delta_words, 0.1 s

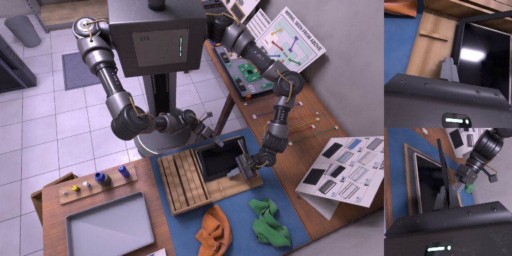R 213 884 387, 82 37 -43, 16 -88 -45, 8. L 266 950 254, -61 76 -21, -33 0 94, 0. Base. Camera 977, 7 88 47, 100 -8 0

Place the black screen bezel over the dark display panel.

R right 0 tipaway 1 open 32 L right 0 open 1 B500500500
